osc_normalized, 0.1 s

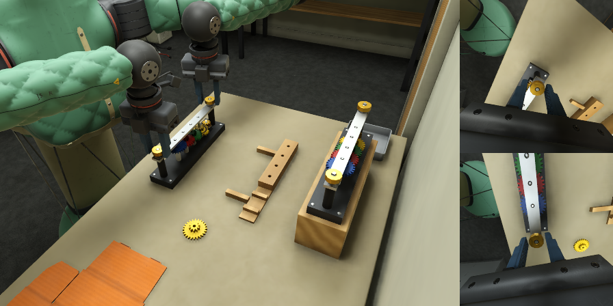R 557 -28 103, 0 0 -100, 92 39 0, 35. L 493 190 102, 0 0 -100, 83 55 0, 35. Camera 1104 -323 606, -55 52 -66, 71 70 -5

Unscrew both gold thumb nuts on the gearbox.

[-0.003, 0.003, -0.001, -0.001, 0.003, -0.004, 1.00, 0.002, 0.000, 0.004, 0.001, 0.000, -0.004, 1.00]
